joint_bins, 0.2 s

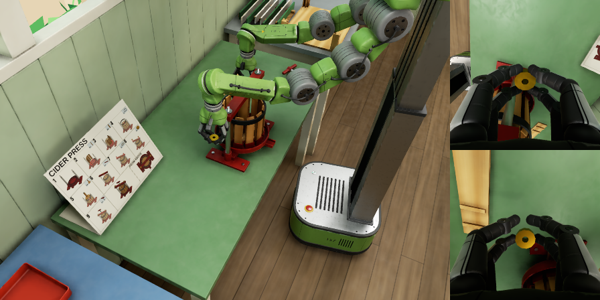R joints -13 12 38 37 146 106 -10, 562 -81 103, 0 0 -100, -98 18 0, 8, tips 18 -14 144, 18 10 142, -18 22 146, -18 -21 146. L joints 24 29 20 58 128 137 -73, 570 420 220, 0 0 -100, 100 5 0, 6, tips 18 11 145, 18 -11 145, -18 -11 145, -18 11 145. Torso joints 799. Base. Camera 279 1374 1228, 17 -66 -73, -97 -26 0

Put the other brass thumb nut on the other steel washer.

128 131 126 126 129 127 128 11 128 138 124 128 115 123 128 114 122 128 142 122 127 130 126 126 129 126 130 0 128 128 128 128 128 128 128 127 128 128 129 128 128 87 137 128
